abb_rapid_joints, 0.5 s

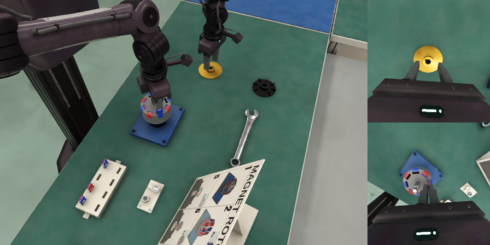R joints 116 6 -109 98 -70 23 -58, 424 34 143, 0 0 -100, 87 -50 0, 4. L joints 116 73 -130 115 -73 0 132, 398 352 45, 0 0 -100, 4 -100 0, 48. Torso joints 730. Base. Camera 812 -339 812, -35 45 -82, 79 61 -1
T_ROB_R: MoveAbsJ [115.6,6.2,-109.4,98.3,-70.0,22.9,-58.2], vmax, fine, tool0;
T_ROB_R: g_MoveTo 4.4;
T_ROB_L: MoveAbsJ [115.8,72.5,-130.2,114.7,-72.7,0.2,131.8], vmax, fine, tool0;
T_ROB_L: g_MoveTo 48.1;
Set_torso [730.4];
Set_base [0.0,0.0,0.0];

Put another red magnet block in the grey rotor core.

T_ROB_R: MoveAbsJ [115.3,6.3,-109.6,98.6,-69.8,22.5,-58.0], vmax, fine, tool0;
T_ROB_R: g_MoveTo 0.4;
Set_base [0.0,-0.1,0.0];
